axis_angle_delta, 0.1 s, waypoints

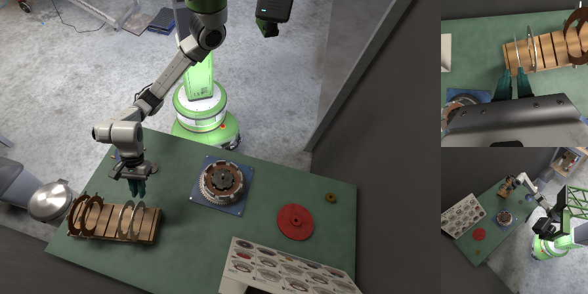R 794 -356 183, 50 -15 -85, -35 -93 -5, 16. Base. Camera 1136 -158 970, -49 13 -86, 24 97 1

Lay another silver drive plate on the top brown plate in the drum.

position: 1.3 -1.6 -1.2; rotation: -0.87 0.39 0.30 2.7
base: 0.0 0.0 0.0
